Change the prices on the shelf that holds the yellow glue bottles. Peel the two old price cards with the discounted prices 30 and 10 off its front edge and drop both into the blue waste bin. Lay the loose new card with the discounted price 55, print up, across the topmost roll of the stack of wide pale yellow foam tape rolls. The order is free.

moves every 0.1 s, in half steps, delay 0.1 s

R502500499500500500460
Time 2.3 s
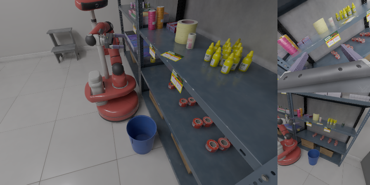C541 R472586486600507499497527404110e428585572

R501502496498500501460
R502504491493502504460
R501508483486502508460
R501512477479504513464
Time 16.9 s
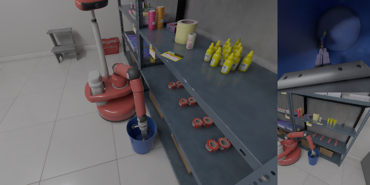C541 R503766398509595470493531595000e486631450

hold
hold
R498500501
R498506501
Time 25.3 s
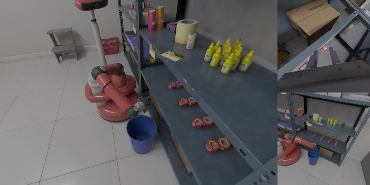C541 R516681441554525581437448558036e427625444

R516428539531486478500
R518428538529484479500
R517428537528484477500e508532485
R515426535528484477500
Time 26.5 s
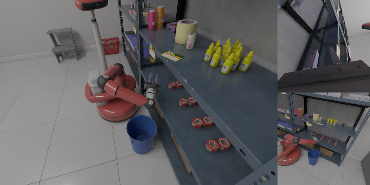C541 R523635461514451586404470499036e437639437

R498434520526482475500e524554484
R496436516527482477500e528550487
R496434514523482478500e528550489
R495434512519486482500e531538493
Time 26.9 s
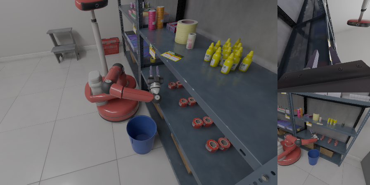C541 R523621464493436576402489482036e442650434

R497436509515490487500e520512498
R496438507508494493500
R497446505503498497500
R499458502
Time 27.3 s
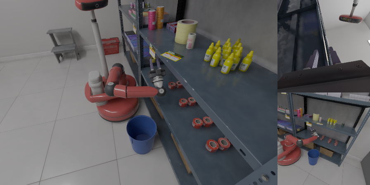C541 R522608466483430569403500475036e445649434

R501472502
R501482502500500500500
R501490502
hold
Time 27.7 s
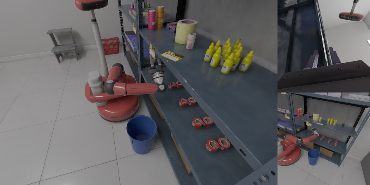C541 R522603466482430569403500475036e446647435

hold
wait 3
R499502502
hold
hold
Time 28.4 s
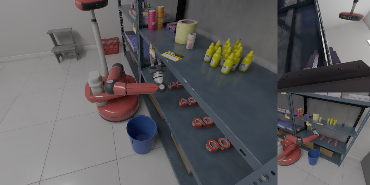C541 R522603466482430569403500475036e446647435

hold
R499498502500500500464
hold
hold
hold
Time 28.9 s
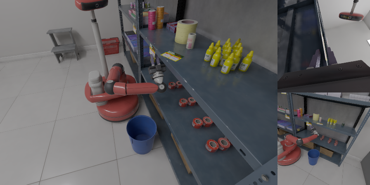C541 R522603466483430569403500475009e445647435

hold
hold
R502498501499500504500
R500498500497500509500
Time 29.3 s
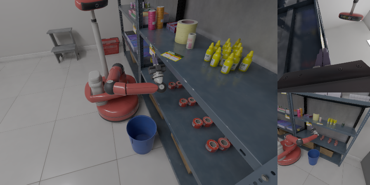C541 R521603466483430569403499475000e445647435

R498498499496500520500
R493496498492500530500
R491496498490500536500
R487496498490500536500
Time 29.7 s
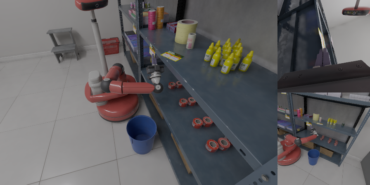C541 R521603466497432573405479476000e437641436

R484494496490498536500
R489494497491500538500
R491496498491500538500
R489496499491500538500
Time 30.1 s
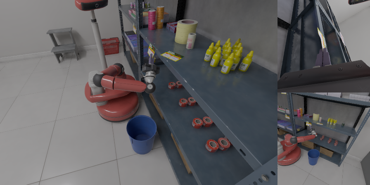C541 R518602465514438577415453478000e425631441

R491496498489500539500
R492494500488500537500
R491494498490500536500
R489496499491500538500
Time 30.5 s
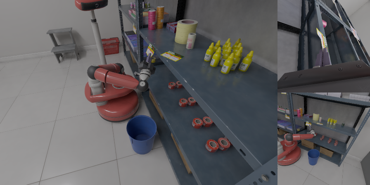C541 R516601465530450581431430482000e418620449

R485500498491500534500
R478502496492500528500
R473508494495500518500
R469512493496500514500
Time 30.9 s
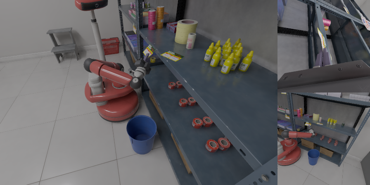C541 R511602463539462584447416487000e413612456

R471512494
R478508496497498505500
R487506500
R496502501499500502500
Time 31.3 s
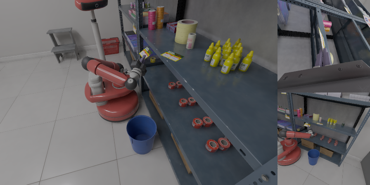C541 R506604462541465584451414488000e410611458

hold
R501500502500500500500
hold
R500504500498500501500
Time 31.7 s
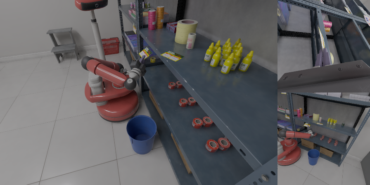C541 R506604462541465584452413488000e409611459

R499512496495502504500
R493528492490504509500
R489546485484508515500
R487562477479510521500
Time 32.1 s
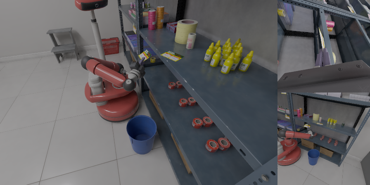C541 R505610460545474585457410495000e408610460

R485574471475512522500
R486578469473512523500
R488580466472512523500
R490582466472510523500
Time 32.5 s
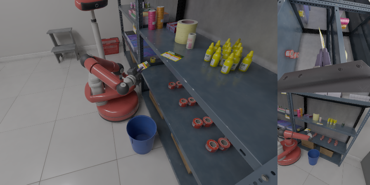C541 R501626453555497583473405515000e408608463

R491582465470510524500
R495582462470512524500
R497582461469512522500
R498586459469510522500
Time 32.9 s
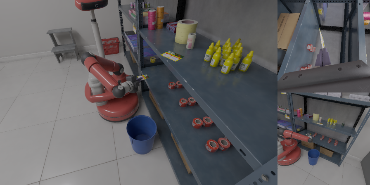C541 R500644445560524576491408537000e410606463

R500586458471510521500
R499588456469510522500
R501588456468510520500e515500493
R503588455468510520500e516502491
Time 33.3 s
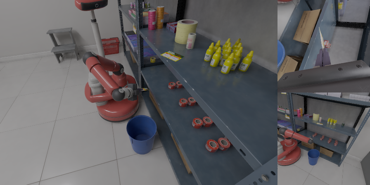C541 R500663435559549564507418556000e413605462

R505588455469510522500e522500489
R504590453467508523500
R504590453467506521500
R507592454467506521500
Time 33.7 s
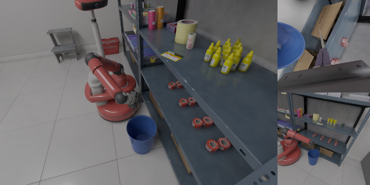C541 R500682425554570547522435572000e419605459

R507594454469506522500
R507596454469506522500
R509596455467504523500
R510596457467504523500e552514478
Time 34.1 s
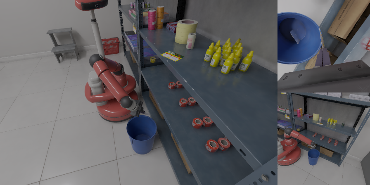C541 R502703415542586527534457584000e428607455

R508598458467502523500e558518476
R507600460472502523500e566522476
R508600464473500523500
R508602472478500517500
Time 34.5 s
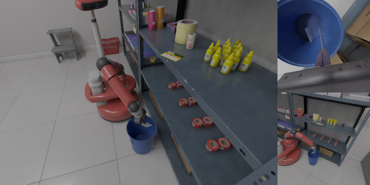C541 R504724407528596508539481590000e441612450

R507602483485500511500
R505602490492502507500
R505596496
R504588501498500501500
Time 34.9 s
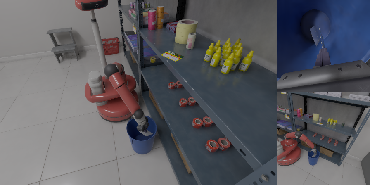C541 R505746404522597501540489591000e451623443

R502580501
R502570501
R502556501
R502540501
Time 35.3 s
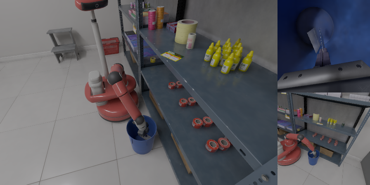C541 R506761404522597501540490591000e455634439

R502526501
R502514499
hold
hold
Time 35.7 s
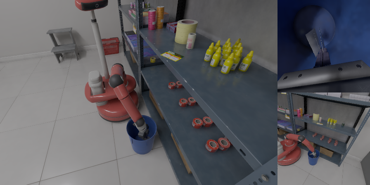C541 R506765404522597501540490591000e456637438

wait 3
R500498500
hold
hold
R500498500500500500536
hold
hold
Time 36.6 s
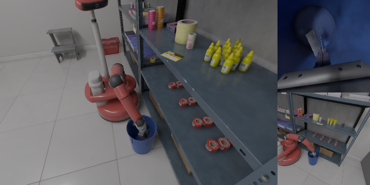C541 R506765404522597501540490591011e455637438

R500498500
hold
hold
R500504500
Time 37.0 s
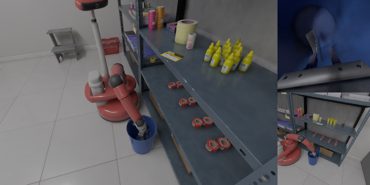C541 R506765404522597501540490591036e455637438

R500514500
R500526500
R500534500
R499526502
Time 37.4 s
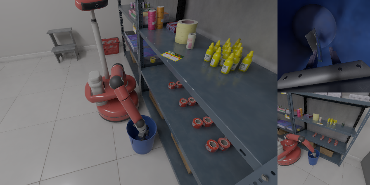C541 R506770404522597501540490591036e456641437

R500502500
R500462500
R500420500
R500402500
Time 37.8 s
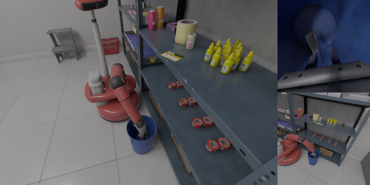C541 R506763404522597501540490591036e455635438

R500412500e482438522
R501442502e486462515
R500474500e494486506
Re498500501
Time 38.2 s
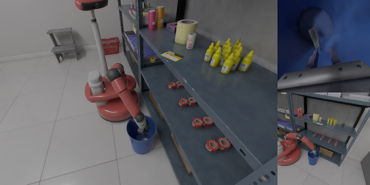C541 R506750404522597501540490591036e453626442

hold
hold
R500484500500500500480
R500466500500502500500
R499438498500508500500
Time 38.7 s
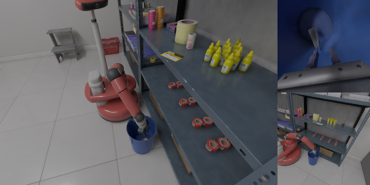C541 R506748404522597501540490591026e452624443

R499416496502514501500
R500396494502522499500
R500388494504528499500e486436542
R502382493506534498500e487436546
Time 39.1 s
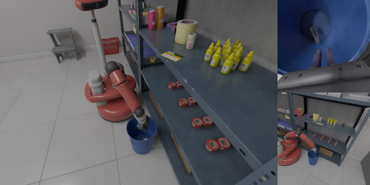C541 R506730403522597499551489585016e450610451

R502384493505536496500e490438549
R503384497505536496500e493440552
R502384499505536494500
R502384501503536495500
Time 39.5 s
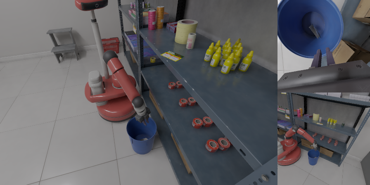C541 R506705402524597497571484568016e448597462

R503384503502536493500
R506384505502534493500
R506384505504534493500
R506384506503534491500
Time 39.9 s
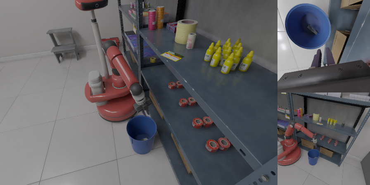C541 R507681402527596492586480547016e449587476

R507384508502536491500e496468556
R509384510502536491500
R510384512501534489500
R510384514500534487500
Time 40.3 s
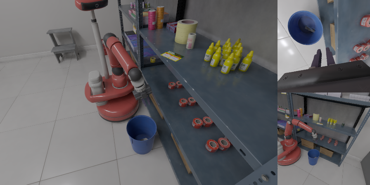C541 R509656404531594486593473523016e448580488

R513384515500534487500
R516386518501534489500
R516388518498536488500
R519388521498534488500
